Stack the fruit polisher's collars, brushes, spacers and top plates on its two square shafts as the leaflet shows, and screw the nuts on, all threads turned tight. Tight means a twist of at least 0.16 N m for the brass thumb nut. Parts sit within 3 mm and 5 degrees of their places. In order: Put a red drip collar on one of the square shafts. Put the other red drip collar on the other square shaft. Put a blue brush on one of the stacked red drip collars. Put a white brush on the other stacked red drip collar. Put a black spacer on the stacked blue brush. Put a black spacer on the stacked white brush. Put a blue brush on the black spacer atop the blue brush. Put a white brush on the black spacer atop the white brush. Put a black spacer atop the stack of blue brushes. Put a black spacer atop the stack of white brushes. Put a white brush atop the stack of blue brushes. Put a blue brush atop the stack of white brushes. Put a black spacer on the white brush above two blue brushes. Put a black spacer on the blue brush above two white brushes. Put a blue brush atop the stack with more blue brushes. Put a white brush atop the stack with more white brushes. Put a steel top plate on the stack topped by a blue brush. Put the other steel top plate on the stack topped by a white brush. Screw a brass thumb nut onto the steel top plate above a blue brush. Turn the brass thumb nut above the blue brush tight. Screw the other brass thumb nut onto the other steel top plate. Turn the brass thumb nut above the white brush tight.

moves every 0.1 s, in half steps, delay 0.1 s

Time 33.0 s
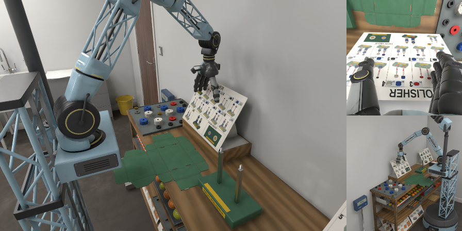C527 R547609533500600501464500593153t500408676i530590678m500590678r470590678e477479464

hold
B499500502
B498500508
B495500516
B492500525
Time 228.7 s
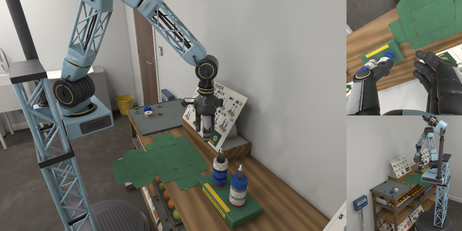C527 R532621459501600501504499600052t500461676i530536678m500537678r470537678e448473473

R453498604500488500500
R456502605500488500500
R458506605501488502500
R461508606501488502500
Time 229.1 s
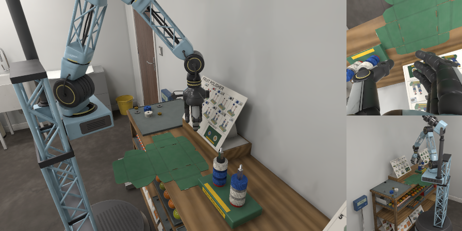C527 R524621478501600500497500600052t500461676i530536678m500537678r470537678e443469480

R466510605500490500500
R467512607500490500500
R470512608501488502500
R474514607501488502500
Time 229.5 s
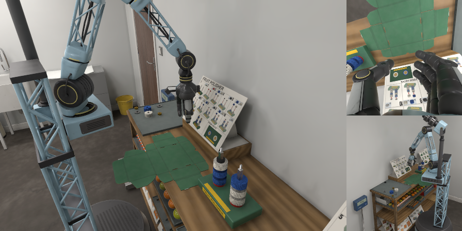C527 R516624501501600500489500599052t500461676i530536678m500537678r470537678e440468488

R475516609501488502500
R478518610502488499500
R482518609502488499500
R485518610500488500500
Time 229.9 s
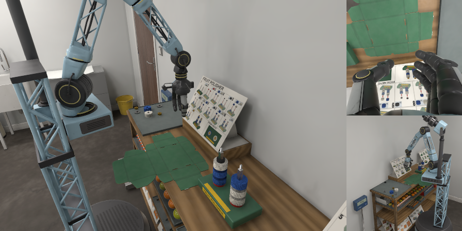C527 R511627524501600500480500598052t500461676i530536678m500537678r470537678e442468496

R489520612500488500500
R491522611501488502500
R494524609503488501500
R501524609502488499500
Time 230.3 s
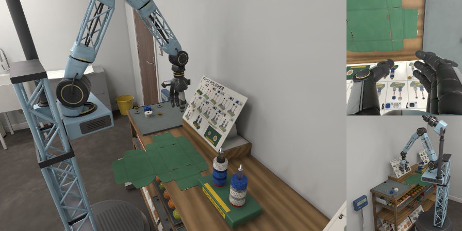C527 R508632550500600500470500595052t500461676i530536678m500537678r470537678e448473509

R504524609502488499500
R507526610500488500500
R511528609500488500500
R517530608502488499500
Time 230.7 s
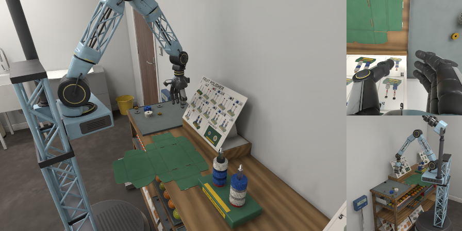C527 R509637571500600500463500593052t500461676i530536678m500537678r470537678e454478519

R519530607502488499500
R524532604502488499500
R528534603502488499500
R535536601502488499500
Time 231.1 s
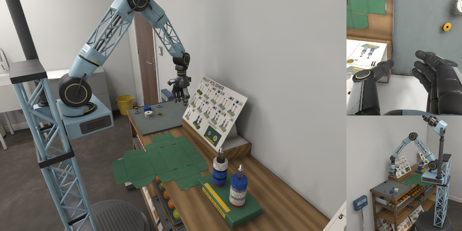C527 R514644594499600500455500589052t500461676i530536678m500537678r470537678e461489532

R540538598501488497500
R545542595501488497500
R546546589502490499500
R544550576502490499500
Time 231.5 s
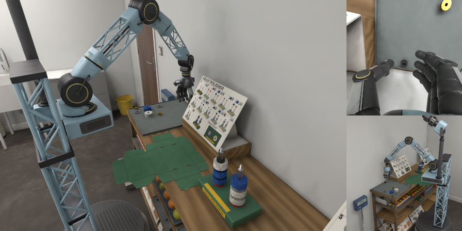C527 R522652615500600499447500585052t500461676i530536678m500537678r470537678e470503545

R540550558502490499500
R526542536
R515530516
R505516504
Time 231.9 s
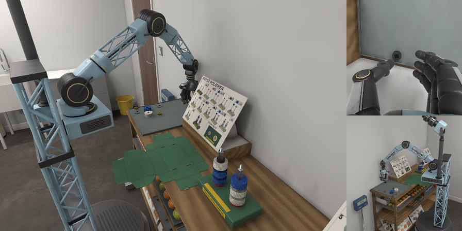C527 R529663626499600499443500582052t500461676i530536678m500537678r470537678e477520554

hold
hold
hold
hold
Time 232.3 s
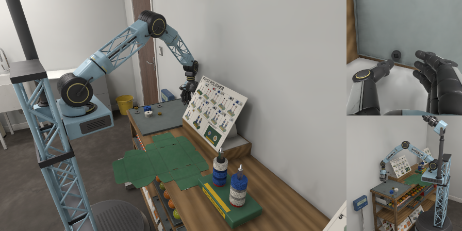C527 R529663626500600500443500582052t500461676i530536678m500537678r470537678e477520554

R502512499
R502526499
R502538499
R500542500
R500532500
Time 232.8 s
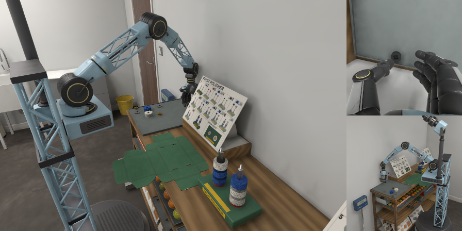C527 R530668626500600500443500582052t500461676i530536678m500537678r470537678e478523555

R500518500
R497508499
R490504499
R483504499
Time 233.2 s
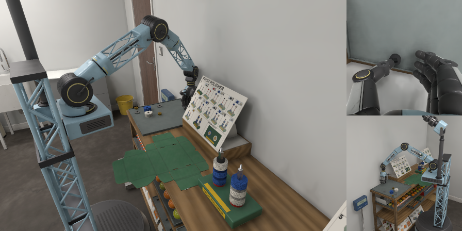C527 R529673626500600500443500582053t500461676i530536678m500537678r470537678e479526557

R476502499
R477498498
R484490498
R493472500
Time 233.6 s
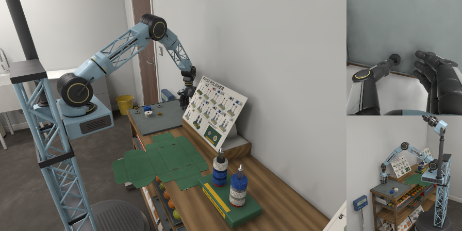C527 R525673626500600500443500582053t500461676i530536678m500537678r470537678e477524557

R497458499
R500458500
R500470500
R500484500
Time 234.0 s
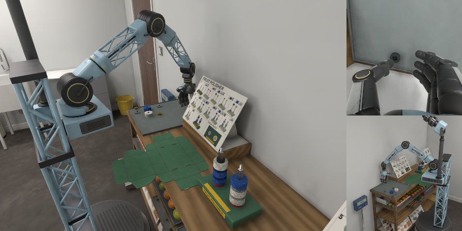C527 R524666626500600500443500582053t500461676i530536678m500537678r470537678e475519555

hold
hold
hold
R504500495t500503500i500497500m500496500r500497500
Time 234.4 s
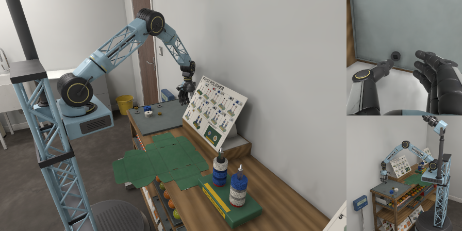C527 R524664626500600500443500582053t500461676i530536678m500537678r470537678e475518555

R510500486t500502500i500499500m500499500r500499500
R519504478500502500500t500505500i500497500m500497500r500498500
R521506474t500502500r500498500
R516506478t500502500
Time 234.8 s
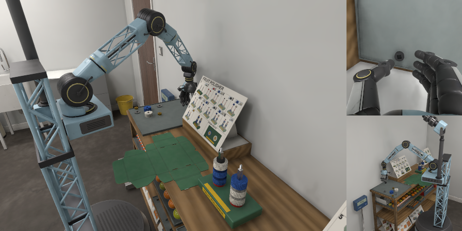C527 R527664623500600500444500583047t500464676i530534678m500534678r470535678e476518553

R511504484t500506499i500497499m500496499r500496499
Rt500501500i500500501m500499500r500499500
Rt500499500i500501500
hold
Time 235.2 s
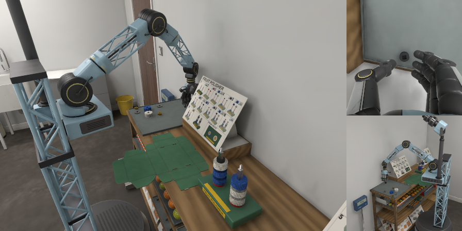C527 R529665620500600500444500583043t500466675i530533678m500532678r470532678e477518551

Rm500501500
R500502500
R500514500
R500528500
R502540499
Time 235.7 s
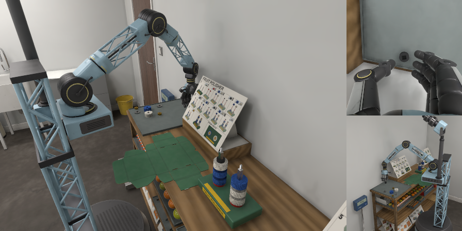C527 R529666620500600500444500583045t500465675i530533678m500533678r470533678e478519552

R502544499
R500538500
R500522500
R500508500
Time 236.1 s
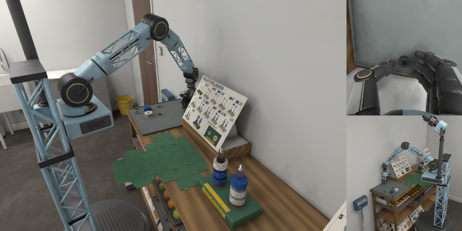C527 R529675620500600500444500583045t500465675i530533678m500533678r470533678e480525554

hold
hold
Rt500503500i500497500m500497500r500497500
Rt500506500i500493500m500493500r500494500
R501502497t500509500i500490500m500490500r500491500
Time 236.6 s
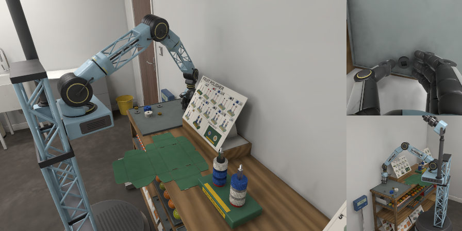C527 R529675620500600500444500583044t500465675i530533678m500533678r470532678e480525554

Rt500503500i500498500m500498500r500498500
Rt500503500i500499500m500499500r500499500
Rt500506498i500498499m500497499r500498499
R500502500t500509498i500495499m500495499r500495499
